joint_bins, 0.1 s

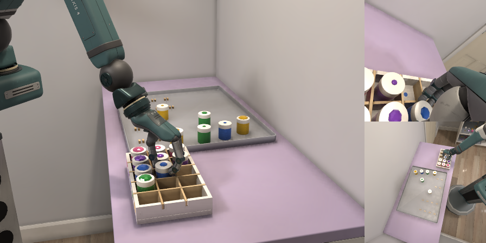R joints 88 40 116 -13 0, 97 -539 63, 0 0 -100, 4 -100 0, 33, tips 15 20 124, 21 67 125, 4 69 125. Torso joints 659. Base. Camera -596 -1022 504, 79 49 -37, 52 -85 -2

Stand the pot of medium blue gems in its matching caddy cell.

128 128 127 128 128 48 128 128 128 128 128 128 128 128 128 128 128 128 128
